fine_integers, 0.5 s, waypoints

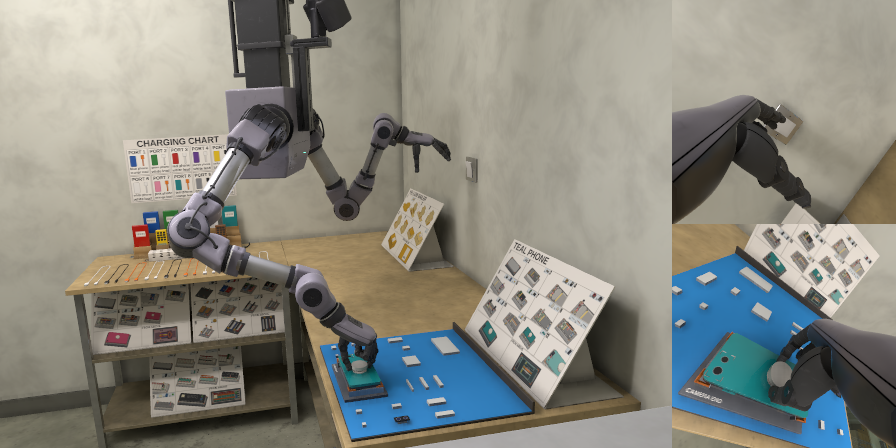R 305 -431 56, 0 0 -100, 98 22 0, 20, tips 15 21 124, 22 67 125, 5 45 62, -12 43 55, -28 40 51. L 481 344 443, 35 24 -91, -93 1 -35, 96, tips 15 12 123, 26 -105 124, 5 -106 125, -16 -106 122, -40 -102 103. Base. Camera 474 -1578 665, -18 96 -22, 98 17 -5
30503,-43056,5649,-19596,-24510,43,2021,1508,2094,12400,2227,6701,12469,500,4529,6244,-1182,4331,5531,-2767,3980,5070,48075,34356,44343,-19489,18872,-1192,9600,1501,1200,12308,2592,-10545,12443,500,-10622,12529,-1612,-10634,12168,-3973,-10203,10318,0,0,0

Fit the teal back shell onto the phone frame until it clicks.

30447,-43057,5877,-19640,-24510,19,2165,1471,1943,12331,2238,6839,12449,500,4531,6235,-1172,4335,5524,-2744,3987,5063,48009,34531,44435,-19482,18873,-1174,9600,1500,1194,12310,2592,-10540,12445,500,-10616,12531,-1612,-10633,12168,-3972,-10201,10319,-3,11,0
